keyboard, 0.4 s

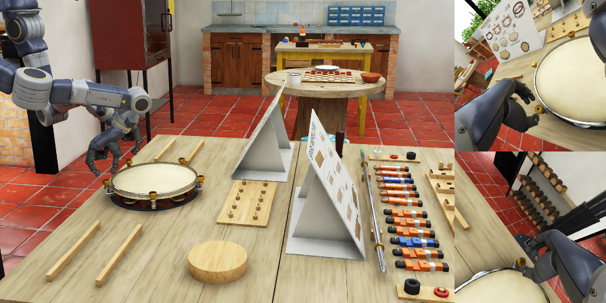R -374 552 1420, 0 100 0, -98 0 -19, 29, tips 15 25 124, 24 69 125, 6 69 126, -10 40 66, -22 39 60. L -339 553 1595, 0 100 0, -92 0 -39, 29, tips 15 -25 124, 24 -69 125, 6 -69 125, -10 -40 66, -21 -39 60. Base. Camera 654, 0 33 94, 100 1 0

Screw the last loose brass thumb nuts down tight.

R> f25 s1 L> d3 f25 s1 e1
